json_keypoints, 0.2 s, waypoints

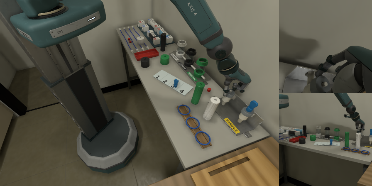R 689 338 106, 0 0 -100, 89 45 0, 12, tips -1 27 125, 30 61 125, 7 45 69. Base. Camera 680 -213 576, -47 49 -73, 77 64 -7
{"arm": {"points": [689.3, 337.8, 225.7, 674.8, 330.7, 105.7, 702.9, 344.9, 105.6], "thumb": [-0.8, 26.6, 124.6], "index": [30.2, 61.4, 125.0], "middle": [6.7, 44.8, 69.0]}, "base": [0.0, 0.0, 0.000]}

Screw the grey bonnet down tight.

{"arm": {"points": [689.5, 337.8, 225.8, 680.0, 333.4, 105.8, 697.8, 342.5, 105.7], "thumb": [13.7, 40.2, 122.1], "index": [22.2, 50.4, 120.0], "middle": [6.7, 44.8, 68.2]}}
